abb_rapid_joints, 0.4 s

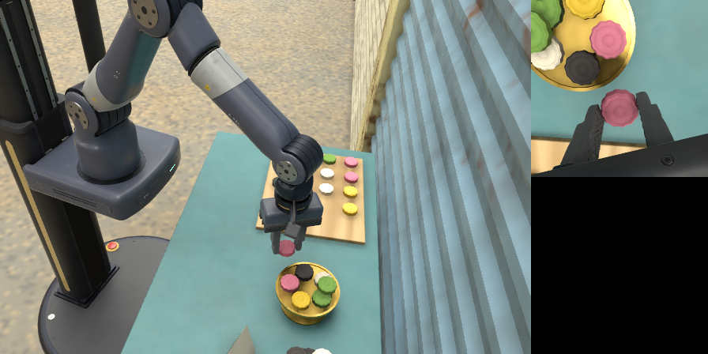R joints 11 44 77 0 59 43, 556 -94 102, 0 1 -100, -82 -58 0, 36. Torso joints 490. Base. Camera 699 -669 792, -25 71 -65, 93 37 5
MoveAbsJ [10.9,44.4,77.0,0.4,58.8,43.5], vmax, fine, tool0;
g_MoveTo 36.5;
Set_torso [489.9];
Set_base [0.0,0.0,0.0];

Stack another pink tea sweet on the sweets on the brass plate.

MoveAbsJ [16.9,51.0,63.6,0.3,65.5,26.2], vmax, fine, tool0;
g_MoveTo 33.6;
Set_base [0.2,0.2,0.0];
